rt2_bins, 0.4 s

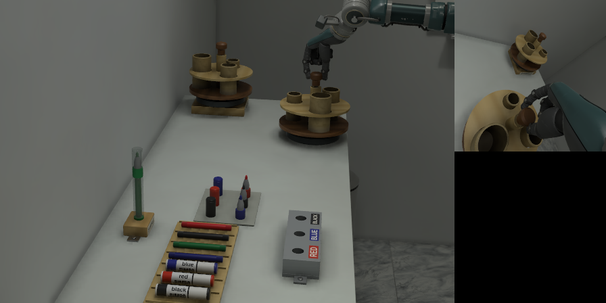R 507 -615 179, 1 -1 -100, 71 -71 1, 6, tips 2 33 125, 30 65 126, 6 45 70, -10 42 62, -21 40 56. Base. Camera 496 1391 723, 12 -92 -36, -99 -13 2

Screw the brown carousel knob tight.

0 128 128 128 128 128 128 255 132 129 124 125 129 127 128 128 128 128 128 128 128 128 128 128 128 128
